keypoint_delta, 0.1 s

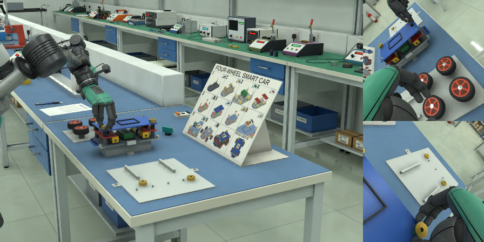R -260 469 1642, 0 100 0, 73 0 -68, 22, tips 14 28 124, 24 64 125, 6 66 125, -10 43 56, -22 42 51. L -394 446 1999, 0 100 0, -45 0 89, 31, tips 15 -23 124, 24 -70 125, 6 -70 125, -10 -40 66, -22 -39 60. Base. Camera 583, 0 27 96, 100 1 0

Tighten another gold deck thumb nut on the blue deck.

R500500499482500481516500521t500497500i500503500m500503500r500499500l500500500 L500500499502500496498500504t500500500i500500500m500500500r500500499l501500500 B500500500
